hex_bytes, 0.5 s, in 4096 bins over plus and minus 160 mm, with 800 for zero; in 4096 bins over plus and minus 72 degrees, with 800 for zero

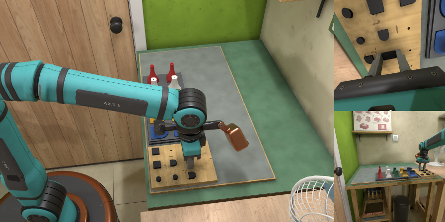R 38 784 565, 0 100 0, -11 0 99, 35. Base. Camera 823, -3 71 70, 100 4 0

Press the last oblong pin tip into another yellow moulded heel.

80090E5D87FF803800C64800800800
